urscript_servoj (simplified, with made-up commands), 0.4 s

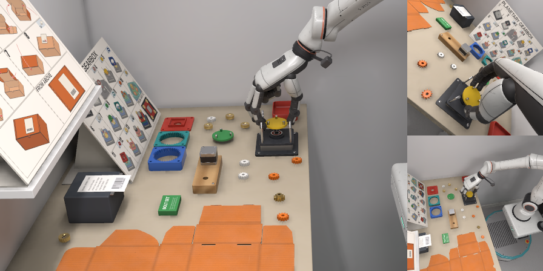R joints 43 -2 128 37 41 -98, 473 -244 878, 1 -8 -100, 99 13 0, 54, tips 21 28 177, 34 104 178, 9 104 178, -14 61 79, -31 59 72. Torso joints 405. Base. Camera 423 1433 1677, 13 -89 -44, -99 -11 -9
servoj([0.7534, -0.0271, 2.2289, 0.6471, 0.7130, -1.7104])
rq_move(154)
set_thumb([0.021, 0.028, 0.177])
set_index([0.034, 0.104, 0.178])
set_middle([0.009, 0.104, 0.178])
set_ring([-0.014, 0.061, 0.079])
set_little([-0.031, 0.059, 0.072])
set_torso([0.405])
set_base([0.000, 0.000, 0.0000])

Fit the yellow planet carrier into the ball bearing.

servoj([0.7542, -0.0126, 2.2219, 0.6416, 0.7181, -1.7066])
rq_move(182)
set_thumb([0.022, 0.040, 0.175])
set_index([0.033, 0.099, 0.178])
set_middle([0.009, 0.098, 0.177])
set_ring([-0.014, 0.062, 0.079])
set_little([-0.030, 0.059, 0.073])
